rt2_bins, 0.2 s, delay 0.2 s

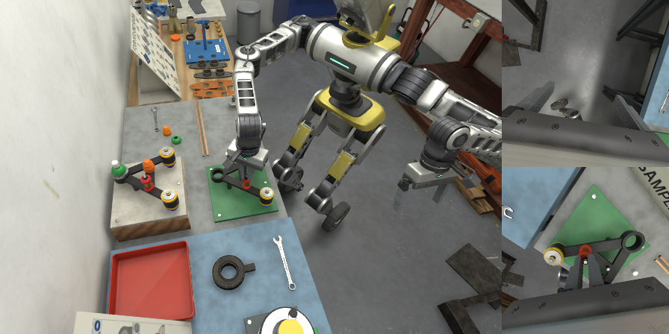R 538 25 125, 0 0 -100, 40 -91 0, 11. L 303 434 208, 13 22 -97, 87 -50 0, 110. Base. Camera 914 416 836, -45 -45 -78, -73 68 3

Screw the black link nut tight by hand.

0 128 128 128 128 128 48 255 128 128 128 128 128 128 0 128 128 128
